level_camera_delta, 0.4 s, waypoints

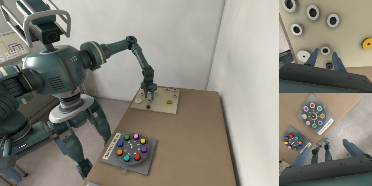R -318 377 229, 0 100 0, -78 0 -62, 110. L 18 637 866, 0 100 0, 82 0 -57, 45. Base. Camera 1542, -5 56 82, 100 9 0

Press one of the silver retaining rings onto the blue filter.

R500500500 L499508500500500500500 B500500500
